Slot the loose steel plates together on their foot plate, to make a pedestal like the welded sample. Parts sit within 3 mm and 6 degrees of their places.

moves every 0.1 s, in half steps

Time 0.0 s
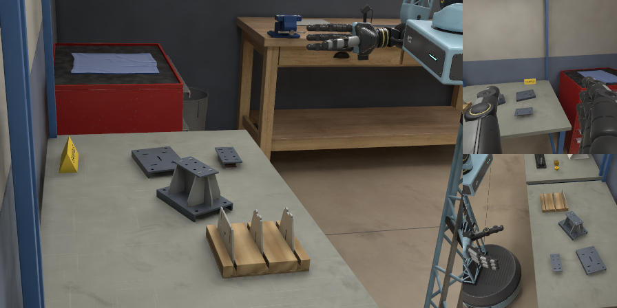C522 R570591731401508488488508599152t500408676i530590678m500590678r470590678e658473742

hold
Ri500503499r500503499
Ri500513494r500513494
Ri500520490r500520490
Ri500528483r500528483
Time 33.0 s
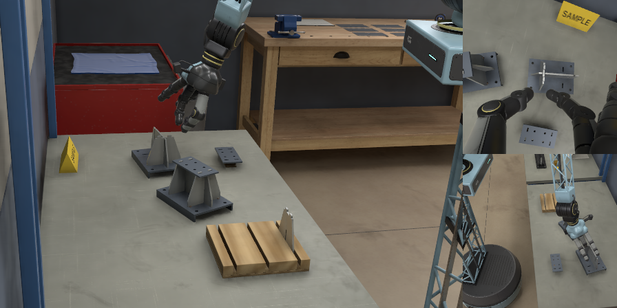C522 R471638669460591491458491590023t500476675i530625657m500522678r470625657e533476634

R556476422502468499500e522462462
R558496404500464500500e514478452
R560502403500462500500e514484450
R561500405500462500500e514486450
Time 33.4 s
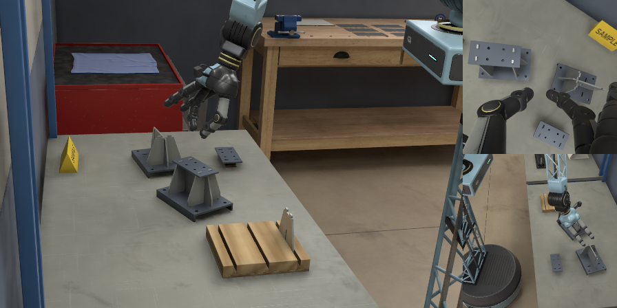C522 R483637650463591482436489576023t500476675i530625657m500522678r470625657e537470624

R560500403500462500500
R560502403502464499500
R558502404502464499500e518490444
R559500406501462502500e518492444
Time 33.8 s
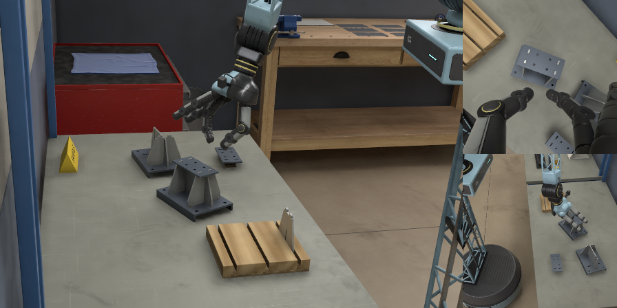C522 R496637629468591474418487556023t500476675i530625657m500522678r470625657e540467613

R558500404501462502500e520492446
R558500404500464500500e522492445
R558500404500464500500e522492445
R559500406500462500500e524492444
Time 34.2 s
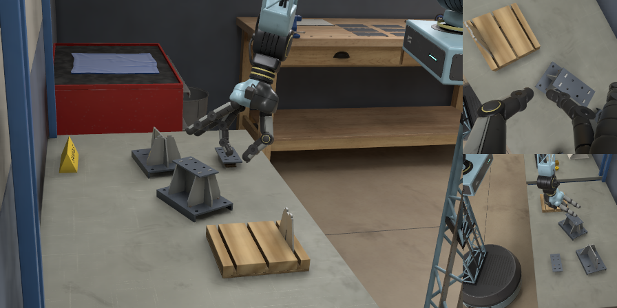C522 R509637608475591467406485531023t500476675i530625657m500522678r470625657e545466600

R557500406501462502500
R559500406501464502500
R558500404502464499500e532492443
R558500404502462499500e536494442
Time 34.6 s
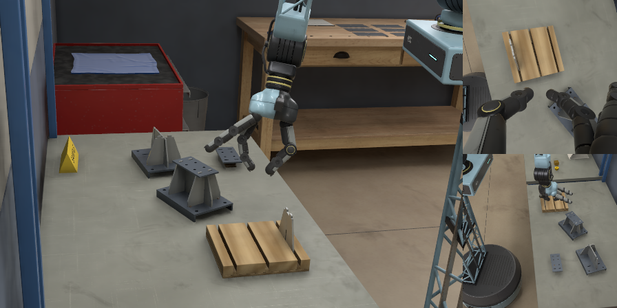C522 R522637588483591463401484504023t500476675i530625657m500522678r470625657e552464588

R557500405501462502500e537494444
R554504410501466502500e534498449
R548508421500470500500e529502451
R533518445500478500500e513516461
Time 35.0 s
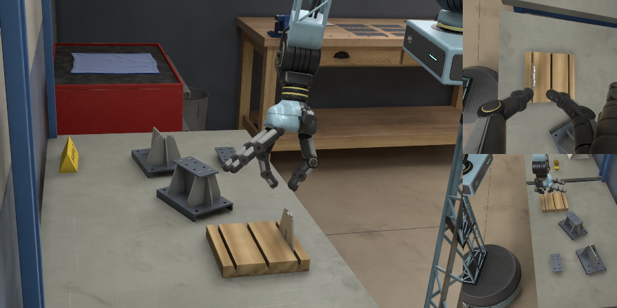C522 R533639569491592461404483480023t500476675i530625657m500522678r470625657e559464576

R517526470500488500500
R505522492
R502510499
hold
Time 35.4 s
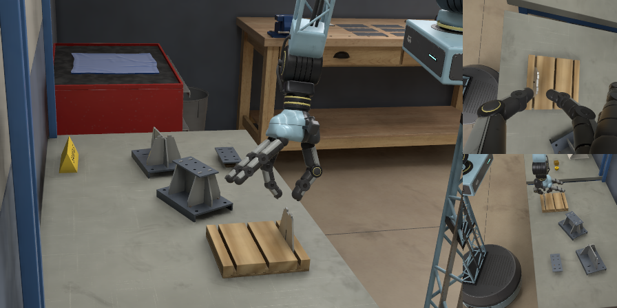C522 R534642567493592461404483477023t500476675i530625657m500522678r470625657e559468572

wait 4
R501500502
hold
hold
hold
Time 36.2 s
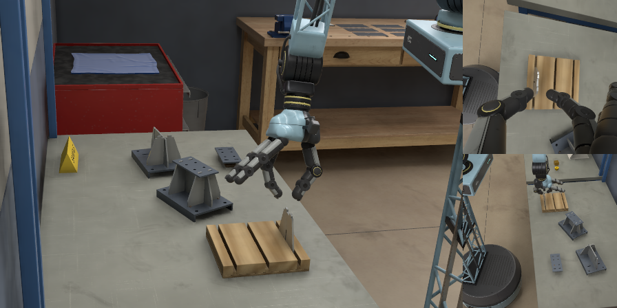C522 R534642567493592461404483477023t500476675i530625657m500522678r470625657e559468572

R500512500t500503500m500497500
R500526500t500504500m500495500
R500546500
R500560500t500504500m500495500e477562472
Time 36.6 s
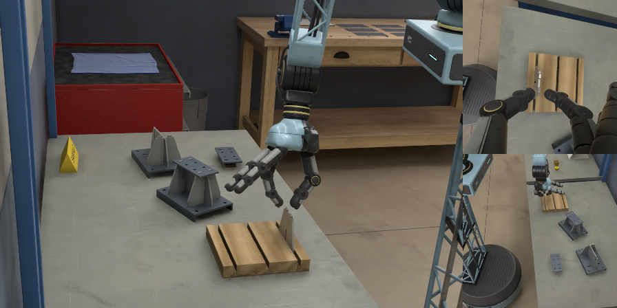C522 R534649567493592461404483478016t500479675i530625657m500518678r470625657e556473570

R500566500t500504500m500495500e476570470
R500564500t500504500m500495500e478566474
R500550500t500504500m500495500e482552481
R501534502t500504500m500495500e491536486
